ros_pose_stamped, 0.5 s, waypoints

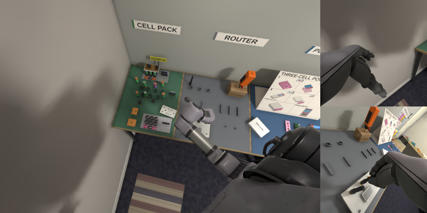R 241 -385 130, 0 0 -100, -49 -87 0, 6, tips 15 36 125, 21 58 125, 5 56 125, -12 42 56, -28 40 51. L 196 293 269, 22 -20 -96, -89 -45 -11, 96, tips 15 12 123, 26 -105 124, 5 -106 125, -16 -106 122, -40 -102 103. Base. Camera 202 -37 960, 27 -24 -93, -66 -75 0
right_pose: {position: {x: 0.2407, y: -0.3845, z: 0.1297}, orientation: {x: -0.967, y: 0.253, z: -0.001, w: 0.001}}
right_gripper: {position: 0.0057}
right_thumb: {thumb_x: 0.0147, thumb_y: 0.0362, thumb_z: 0.1248}
right_index: {index_x: 0.0214, index_y: 0.0579, index_z: 0.1252}
right_middle: {middle_x: 0.0050, middle_y: 0.0561, middle_z: 0.1252}
right_ring: {ring_x: -0.0117, ring_y: 0.0417, ring_z: 0.0559}
right_little: {little_x: -0.0277, little_y: 0.0398, little_z: 0.0513}
left_pose: {position: {x: 0.1958, y: 0.2928, z: 0.2689}, orientation: {x: 0.838, y: -0.525, z: 0.147, w: 0.027}}
left_gripper: {position: 0.0960}
left_thumb: {thumb_x: 0.0150, thumb_y: 0.0120, thumb_z: 0.1231}
left_index: {index_x: 0.0259, index_y: -0.1054, index_z: 0.1244}
left_middle: {middle_x: 0.0050, middle_y: -0.1062, middle_z: 0.1253}
left_ring: {ring_x: -0.0161, ring_y: -0.1063, ring_z: 0.1217}
left_little: {little_x: -0.0397, little_y: -0.1020, little_z: 0.1032}
base: {forward: 0.0000, left: 0.0000, turn_left: 0.000}

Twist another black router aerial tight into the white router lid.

right_pose: {position: {x: 0.2397, y: -0.3849, z: 0.1297}, orientation: {x: -0.954, y: -0.300, z: -0.001, w: 0.001}}
right_gripper: {position: 0.0146}
right_thumb: {thumb_x: 0.0147, thumb_y: 0.0327, thumb_z: 0.1248}
right_index: {index_x: 0.0214, index_y: 0.0623, index_z: 0.1252}
right_middle: {middle_x: 0.0050, middle_y: 0.0605, middle_z: 0.1251}
right_ring: {ring_x: -0.0117, ring_y: 0.0407, ring_z: 0.0604}
right_little: {little_x: -0.0277, little_y: 0.0388, little_z: 0.0548}
left_pose: {position: {x: 0.1955, y: 0.2928, z: 0.2689}, orientation: {x: 0.838, y: -0.525, z: 0.147, w: 0.027}}
base: {forward: -0.0004, left: -0.0001, turn_left: 0.000}
